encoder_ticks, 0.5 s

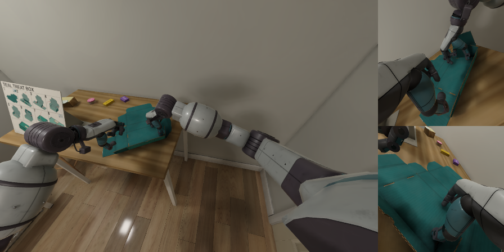R joints 69 32 -49 103 35 -74 33, 762 -58 21, -1 4 -100, 95 32 0, 46, tips 21 12 152, 21 102 153, 8 54 93. L joints 55 40 -29 116 54 -67 0, 698 132 95, 16 -13 -98, -72 67 -20, 19, tips 24 -30 133, 25 -86 135, 8 -54 93. Torso joints 449. Base. Head -24 46. Camera 200 -33 587, 64 -28 -72, -40 -91 0
2831,2409,1486,3216,2447,1210,2425,46,21,12,152,21,102,153,8,54,93,2676,2509,1721,3366,2658,1290,2045,19,24,-30,133,25,-86,135,8,-54,93,449,0,0,2048,1776,2571

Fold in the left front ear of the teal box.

2828,2401,1477,3193,2450,1212,2416,48,21,12,153,22,108,155,8,54,93,2611,2507,1739,3456,2505,1260,2214,20,24,-30,133,25,-87,135,8,-54,93,447,0,0,2048,1776,2571
